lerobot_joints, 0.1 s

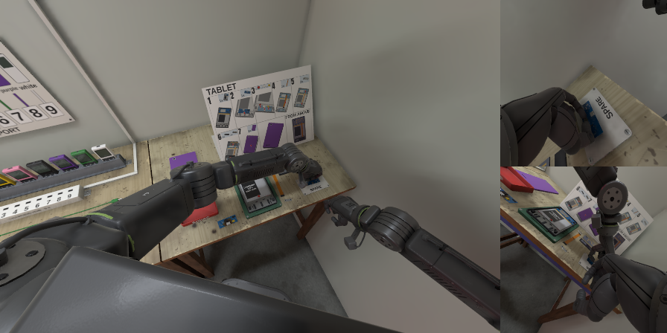R joints 12 60 -45 126 31 -49 26, 397 -176 63, 4 3 -100, 83 56 5, 3, tips 14 28 90, 15 51 92, 5 36 62, -8 34 56, -18 32 50. L joints 51 2 -74 57 52 -40 -4, 552 -117 10, 3 -4 -100, -56 83 -5, 1, tips 15 -29 90, 17 -49 92, 6 -37 55, -8 -33 50, -18 -33 44. Torso joints 781. Base. Head 13 54. Camera 124 15 641, 57 13 -81, 22 -97 0
{"right_j1.pos": 12.0, "right_j2.pos": 59.6, "right_j3.pos": -45.5, "right_j4.pos": 126.4, "right_j5.pos": 31.4, "right_j6.pos": -48.8, "right_j7.pos": 26.4, "right_grip.pos": 4, "right_thumb_x.pos": 14.3, "right_thumb_y.pos": 27.7, "right_thumb_z.pos": 90.4, "right_index_x.pos": 15.4, "right_index_y.pos": 51.1, "right_index_z.pos": 92.0, "right_middle_x.pos": 4.8, "right_middle_y.pos": 36.0, "right_middle_z.pos": 61.7, "right_ring_x.pos": -8.2, "right_ring_y.pos": 33.9, "right_ring_z.pos": 55.5, "right_little_x.pos": -18.2, "right_little_y.pos": 32.4, "right_little_z.pos": 49.6, "left_j1.pos": 50.9, "left_j2.pos": 1.7, "left_j3.pos": -73.9, "left_j4.pos": 56.9, "left_j5.pos": 52.3, "left_j6.pos": -39.9, "left_j7.pos": -4.3, "left_grip.pos": 2, "left_thumb_x.pos": 15.0, "left_thumb_y.pos": -29.1, "left_thumb_z.pos": 90.2, "left_index_x.pos": 16.5, "left_index_y.pos": -49.1, "left_index_z.pos": 92.0, "left_middle_x.pos": 5.5, "left_middle_y.pos": -37.1, "left_middle_z.pos": 55.5, "left_ring_x.pos": -8.4, "left_ring_y.pos": -33.4, "left_ring_z.pos": 49.5, "left_little_x.pos": -17.8, "left_little_y.pos": -33.2, "left_little_z.pos": 44.4, "t1.pos": 780.9, "forward.pos": 0.0, "left.pos": 0.0, "turn_left.pos": 0.0, "pan.pos": 12.9, "tilt.pos": 54.4}

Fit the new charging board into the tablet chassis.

{"right_j1.pos": 12.1, "right_j2.pos": 59.6, "right_j3.pos": -45.5, "right_j4.pos": 126.4, "right_j5.pos": 31.4, "right_j6.pos": -48.8, "right_j7.pos": 26.4, "right_grip.pos": 4, "right_thumb_x.pos": 14.2, "right_thumb_y.pos": 27.7, "right_thumb_z.pos": 90.4, "right_index_x.pos": 15.4, "right_index_y.pos": 50.8, "right_index_z.pos": 92.0, "right_middle_x.pos": 4.8, "right_middle_y.pos": 36.1, "right_middle_z.pos": 61.9, "right_ring_x.pos": -8.2, "right_ring_y.pos": 33.9, "right_ring_z.pos": 55.6, "right_little_x.pos": -18.0, "right_little_y.pos": 32.4, "right_little_z.pos": 49.7, "left_j1.pos": 51.1, "left_j2.pos": 2.3, "left_j3.pos": -73.8, "left_j4.pos": 58.3, "left_j5.pos": 52.0, "left_j6.pos": -40.8, "left_j7.pos": -3.6, "left_grip.pos": 0, "left_thumb_x.pos": 15.5, "left_thumb_y.pos": -36.9, "left_thumb_z.pos": 86.6, "left_index_x.pos": 17.3, "left_index_y.pos": -40.1, "left_index_z.pos": 87.0, "left_middle_x.pos": 5.5, "left_middle_y.pos": -37.1, "left_middle_z.pos": 53.5, "left_ring_x.pos": -8.4, "left_ring_y.pos": -34.4, "left_ring_z.pos": 47.5, "left_little_x.pos": -17.8, "left_little_y.pos": -34.2, "left_little_z.pos": 43.3, "t1.pos": 780.9, "forward.pos": 0.1, "left.pos": 0.0, "turn_left.pos": 0.0, "pan.pos": 12.8, "tilt.pos": 54.4}
